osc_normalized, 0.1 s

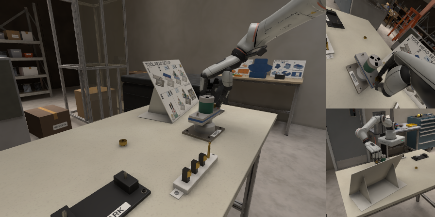R 487 -622 107, 2 0 -100, 97 23 2, 8, tips 22 45 175, 22 85 178, 9 62 102, -14 57 91, -30 56 82. Base. Camera 417 89 296, 36 -88 -30, -93 -38 0

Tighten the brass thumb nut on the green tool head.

[0.000, 0.000, 0.000, 0.000, 0.000, 0.000, 1.00, -0.002, 0.012, -0.003, 0.002, -0.014, -0.005, 0.000, 0.001, -0.013, 0.000, 0.000, -0.010, 0.000, 0.000, 0.000, 0.000, 0.000, 0.000]
